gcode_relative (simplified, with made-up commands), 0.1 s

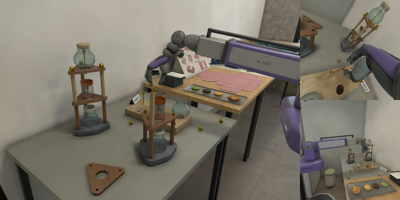R 701 -47 227, 0 1 -100, 86 50 0, 27, tips 15 27 122, 23 69 123, 6 69 123, -9 31 79, -19 32 71. Base. Camera 355 941 587, 32 -86 -40, -93 -36 2

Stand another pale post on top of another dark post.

G91 G1 X-0.1 Y0.3 Z-0.7 A0.0 B0.0 C0.0 S26.8
